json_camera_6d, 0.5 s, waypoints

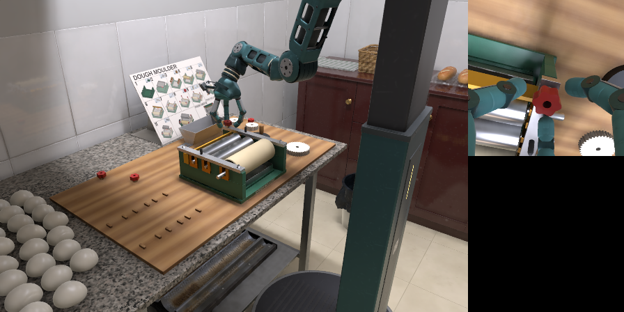R -22 -121 1371, 1 90 44, 81 -27 53, 46, tips 0 -32 153, 27 16 153, -27 16 152. Base. Camera 644, -1 -90 -44
{"arm": {"position": [-0.022, -0.121, 1.371], "rotation": [-0.592, -0.351, 0.725, 0.806, -0.270, 0.527], "gripper": 0.046, "thumb": [0.000, -0.032, 0.153], "index": [0.027, 0.016, 0.153], "middle": [-0.027, 0.016, 0.152]}, "base": [0.000, 0.000, 0.000]}

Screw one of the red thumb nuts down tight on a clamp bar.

{"arm": {"position": [-0.021, -0.121, 1.371], "rotation": [-0.592, -0.350, 0.726, 0.806, -0.269, 0.528], "gripper": 0.046, "thumb": [0.000, -0.031, 0.153], "index": [0.027, 0.015, 0.153], "middle": [-0.027, 0.016, 0.153]}, "base": [0.000, 0.000, 0.000]}
